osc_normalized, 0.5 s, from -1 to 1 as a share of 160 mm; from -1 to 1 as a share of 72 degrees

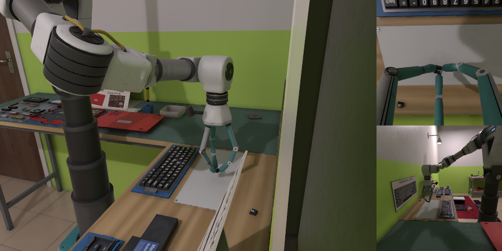R 518 -91 46, 1 -1 -100, 59 81 0, 14, tips 0 -14 199, 12 7 199, -11 6 199. Base. Camera 628 -826 474, -24 90 -37, 97 25 -3

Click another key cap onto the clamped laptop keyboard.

[-0.628, 0.326, -0.053, 0.001, -0.003, -0.717, 1.00, 0.000, 0.000, 0.000, 0.000, 0.000, 0.000, 0.000, 0.000, 0.000, 0.000, 0.000, 0.000]
